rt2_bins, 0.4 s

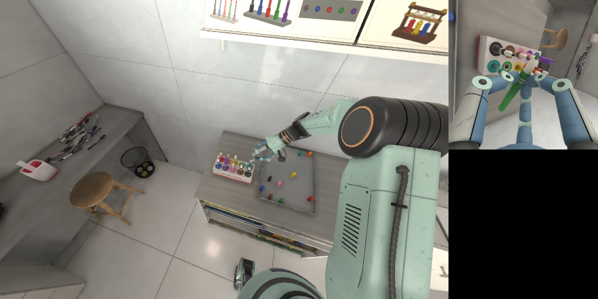R 483 215 194, -26 60 -75, 27 79 55, 8, tips 0 -15 146, 6 9 143, -6 9 143. Base. Camera 42 233 787, 58 19 -79, 31 -95 0

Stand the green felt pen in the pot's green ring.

0 135 146 134 148 208 80 255 128 128 128 128 128 128 128 128 128 128 128 128
